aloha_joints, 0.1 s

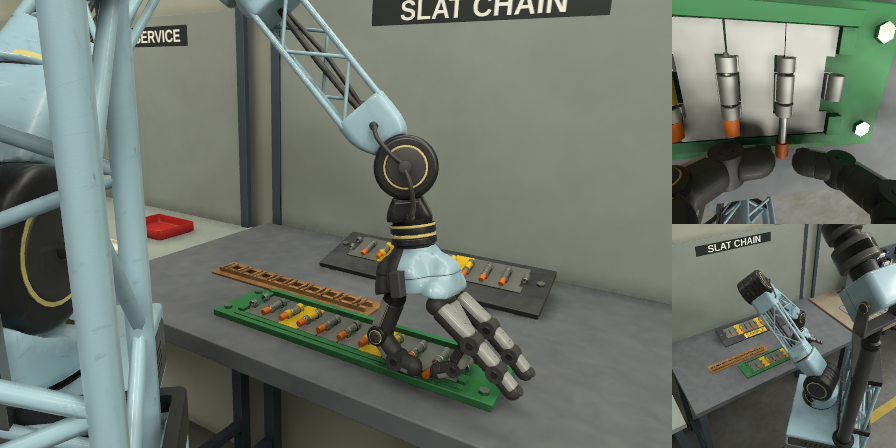R joints 14 43 -62 133 48 33 24, 196 -448 23, -20 -9 -97, -68 -70 21, 12, tips 0 -19 158, 30 120 161, 0 17 160, -30 121 160. Torso joints 504. Camera -375 -205 394, 95 -19 -26, -19 -98 2
[0.249, 0.744, -1.080, 2.317, 0.843, 0.573, 0.411, 0.08, 0.000, -0.019, 0.158, 0.030, 0.120, 0.161, 0.000, 0.017, 0.160, -0.030, 0.121, 0.160, 0.504]

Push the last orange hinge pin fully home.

[0.264, 0.727, -1.080, 2.340, 0.843, 0.553, 0.386, 0.08, 0.000, -0.019, 0.158, 0.030, 0.123, 0.159, 0.000, 0.016, 0.160, -0.030, 0.123, 0.158, 0.504]
